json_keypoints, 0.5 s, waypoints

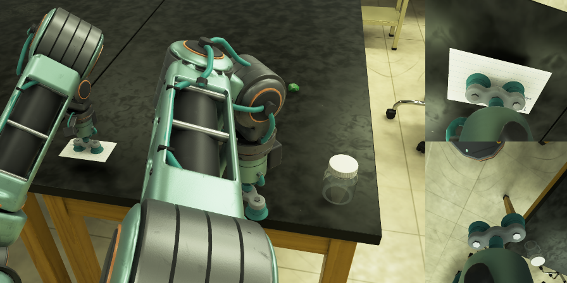R 455 54 263, 0 0 -100, 0 100 0, 40. L 353 603 31, -1 0 -100, -70 71 1, 0. Camera 197 -299 727, 39 67 -62, 85 -53 -4
{"right": {"points": [454.9, 54.0, 383.3, 454.9, 24.0, 263.3, 454.9, 84.0, 263.3]}, "left": {"points": [354.2, 602.1, 151.2, 345.9, 609.8, 31.3, 360.0, 595.6, 31.1]}}

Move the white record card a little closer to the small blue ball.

{"right": {"points": [455.5, 54.3, 383.3, 455.4, 24.3, 263.3, 455.4, 84.3, 263.3]}, "left": {"points": [368.8, 611.9, 159.4, 361.1, 619.9, 39.5, 375.0, 605.5, 39.3]}}
